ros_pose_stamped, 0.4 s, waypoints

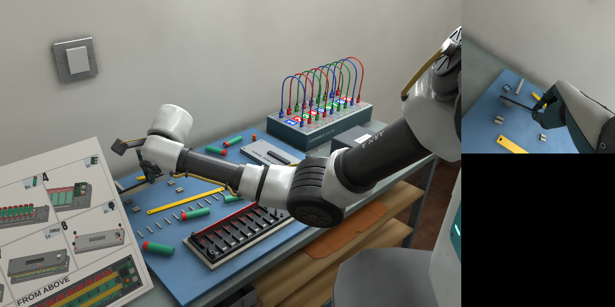R 546 -497 65, 7 -7 -100, 68 -72 9, 0, tips 15 40 124, 16 52 126, 7 44 65, -9 41 58, -21 40 53. Base. Camera 207 231 595, 16 -84 -51, -98 -18 -1
pose: {position: {x: 0.5457, y: -0.4971, z: 0.0650}, orientation: {x: 0.929, y: 0.368, z: 0.019, w: 0.043}}
gripper: {position: 0.0000}
thumb: {thumb_x: 0.0147, thumb_y: 0.0403, thumb_z: 0.1236}
index: {index_x: 0.0164, index_y: 0.0521, index_z: 0.1256}
middle: {middle_x: 0.0065, middle_y: 0.0438, middle_z: 0.0648}
ring: {ring_x: -0.0095, ring_y: 0.0411, ring_z: 0.0575}
little: {little_x: -0.0213, little_y: 0.0401, little_z: 0.0526}
base: {forward: 0.0000, left: 0.0000, turn_left: 0.000}

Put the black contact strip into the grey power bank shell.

pose: {position: {x: 0.4664, y: -0.4696, z: 0.0895}, orientation: {x: 0.928, y: 0.369, z: 0.019, w: 0.043}}
thumb: {thumb_x: 0.0158, thumb_y: 0.0500, thumb_z: 0.1201}
index: {index_x: 0.0182, index_y: 0.0390, index_z: 0.1203}
middle: {middle_x: 0.0065, middle_y: 0.0443, middle_z: 0.0631}
ring: {ring_x: -0.0100, ring_y: 0.0416, ring_z: 0.0569}
little: {little_x: -0.0213, little_y: 0.0410, little_z: 0.0511}
base: {forward: 0.0000, left: -0.0001, turn_left: 0.000}
